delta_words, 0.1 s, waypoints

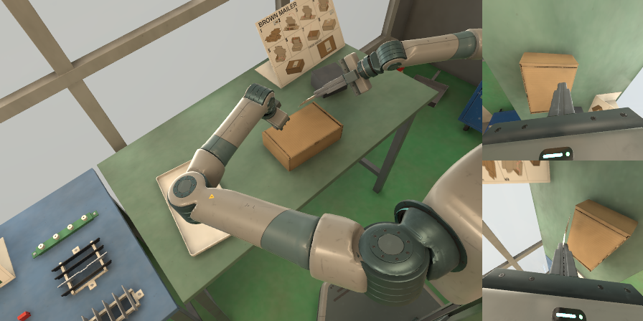R 172 819 851, -76 63 15, 40 64 -66, 0. L 16 869 760, 18 90 39, -74 -13 66, 0. Base. Camera 1869, -10 81 58, 99 13 0

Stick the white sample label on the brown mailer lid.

R left 30 near 44 ccw 2 close 1 L right 10 up 2 away 24 tipnear 12 cw 15 tipleft 2 B500500500
